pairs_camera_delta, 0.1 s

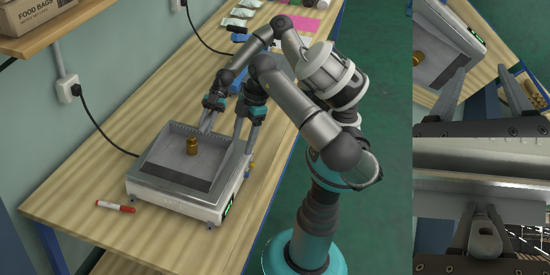R -13 -19 1426, -35 88 -31, 92 26 -30, 22. L 98 16 1114, -16 80 57, 46 58 -68, 55. Camera 1042, 1 -76 -65

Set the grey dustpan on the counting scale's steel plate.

R: position x=+0 y=+1 z=+1 grip=+26 | L: position x=+0 y=+0 z=+0
